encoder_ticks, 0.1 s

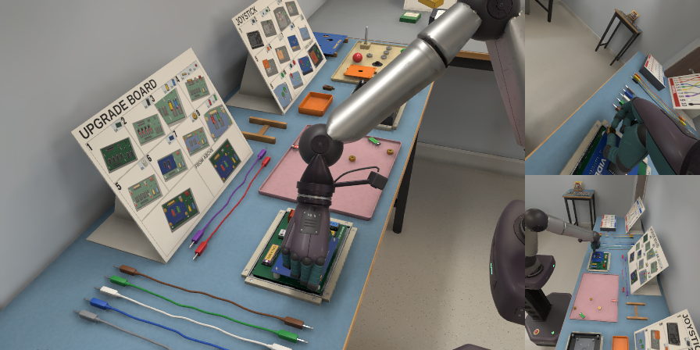R joints 14 36 45 100 16 44 -86, 447 258 31, 0 0 -100, -15 99 0, 3, tips 17 33 106, 18 58 108, 6 44 71, -10 40 63, -21 39 57. Torso joints 596. Base. Camera 275 859 693, 33 -75 -57, -92 -39 -3
2207,2463,2560,3184,2226,2545,1067,3,17,33,106,18,58,108,6,44,71,-10,40,63,-21,39,57,596,0,0,2048

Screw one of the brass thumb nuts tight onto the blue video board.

2148,2330,2479,3332,2332,2275,1339,0,18,39,104,19,50,104,6,44,69,-10,41,61,-21,40,55,596,0,0,2048
